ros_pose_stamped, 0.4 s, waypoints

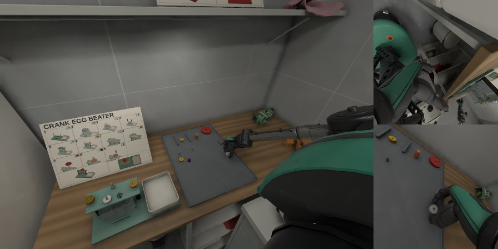R 420 -558 891, -1 0 -100, 88 -48 -1, 36, tips 15 22 124, 24 72 125, 6 73 125, -10 40 66, -21 39 60. L 275 231 834, 37 -91 18, -12 15 98, 96, tips 15 12 123, 21 -106 124, 4 -106 125, -13 -107 122, -28 -104 102. Base. Head -34 36. Camera 75 -49 1503, 67 -45 -59, -56 -83 0
right_pose: {position: {x: 0.4205, y: -0.5577, z: 0.8905}, orientation: {x: -0.860, y: -0.510, z: 0.007, w: 0.002}}
right_gripper: {position: 0.0358}
right_thumb: {thumb_x: 0.0148, thumb_y: 0.0216, thumb_z: 0.1241}
right_index: {index_x: 0.0236, index_y: 0.0723, index_z: 0.1252}
right_middle: {middle_x: 0.0061, middle_y: 0.0725, middle_z: 0.1250}
right_ring: {ring_x: -0.0097, ring_y: 0.0403, ring_z: 0.0662}
right_little: {little_x: -0.0214, little_y: 0.0394, little_z: 0.0596}
left_pose: {position: {x: 0.2755, y: 0.2308, z: 0.8343}, orientation: {x: 0.630, y: 0.106, z: 0.167, w: 0.751}}
left_gripper: {position: 0.0960}
left_thumb: {thumb_x: 0.0151, thumb_y: 0.0120, thumb_z: 0.1231}
left_index: {index_x: 0.0211, index_y: -0.1057, index_z: 0.1242}
left_middle: {middle_x: 0.0040, middle_y: -0.1062, middle_z: 0.1253}
left_ring: {ring_x: -0.0125, ring_y: -0.1069, ring_z: 0.1215}
left_little: {little_x: -0.0281, little_y: -0.1044, little_z: 0.1022}
base: {forward: 0.0000, left: 0.0000, turn_left: 0.000}
head: {pan: -0.592, tilt: 0.630}

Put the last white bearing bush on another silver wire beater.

right_pose: {position: {x: 0.4208, y: -0.5580, z: 0.8858}, orientation: {x: -0.860, y: -0.510, z: 0.006, w: 0.000}}
right_gripper: {position: 0.0220}
right_thumb: {thumb_x: 0.0152, thumb_y: 0.0269, thumb_z: 0.1241}
right_index: {index_x: 0.0236, index_y: 0.0638, index_z: 0.1253}
right_middle: {middle_x: 0.0061, middle_y: 0.0640, middle_z: 0.1251}
right_ring: {ring_x: -0.0097, ring_y: 0.0403, ring_z: 0.0663}
right_little: {little_x: -0.0212, little_y: 0.0394, little_z: 0.0597}
left_pose: {position: {x: 0.2752, y: 0.2308, z: 0.8344}, orientation: {x: 0.630, y: 0.106, z: 0.167, w: 0.751}}
base: {forward: 0.0001, left: 0.0002, turn_left: 0.000}
